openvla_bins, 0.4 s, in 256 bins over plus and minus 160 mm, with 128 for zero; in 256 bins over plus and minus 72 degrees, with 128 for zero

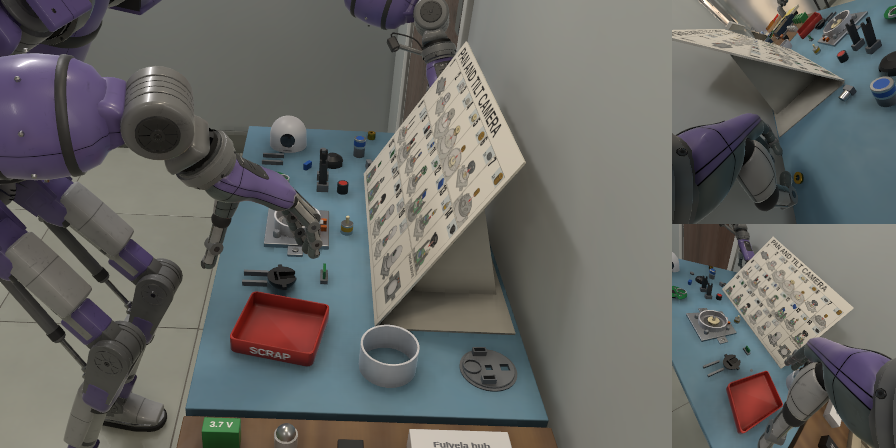R -92 30 821, -6 84 54, 90 -19 38, 96, tips 15 -12 123, 21 106 124, 4 106 125, -13 107 122. L 213 -179 1356, 17 81 56, -11 -55 83, 15, tips 17 -26 106, 17 -69 107, 6 -44 74, -10 -40 66. Base. Camera 633, 6 -83 -55

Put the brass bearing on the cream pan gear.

128 128 128 128 128 128 255 128 128 128 128 128 128 128 128 128 128 128 128 135 144 140 128 130 129 39 128 128 128 128 128 128 128 128 128 128 128 128 128 128 128
